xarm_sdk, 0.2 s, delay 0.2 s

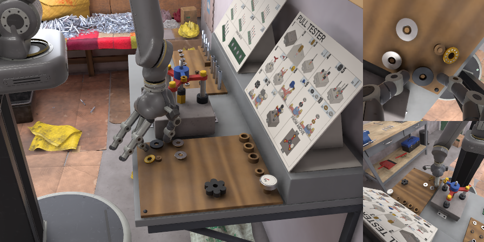R 391 -192 27, -2 -1 -100, -94 -34 2, 50, tips 0 -38 176, 30 125 157, 0 35 178, -30 124 157. Camera 220 -1124 716, 22 81 -55, 97 -26 0
arm.set_servo_cartesian([391.2, -191.6, 26.7, 178.7, -0.2, -70.0])
arm.set_gripper_position(280)
arm.move_thumb(0.0, -38.1, 175.9)
arm.move_index(30.3, 124.7, 157.0)
arm.move_middle(0.0, 35.3, 178.3)
arm.move_ring(-30.3, 124.2, 156.9)

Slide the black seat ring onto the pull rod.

arm.set_servo_cartesian([390.7, -191.7, 24.5, 178.9, -0.3, -70.1])
arm.set_gripper_position(133)
arm.move_thumb(0.0, -29.4, 175.9)
arm.move_index(30.3, 123.8, 157.7)
arm.move_middle(0.0, 26.1, 178.3)
arm.move_ring(-30.3, 123.6, 157.6)
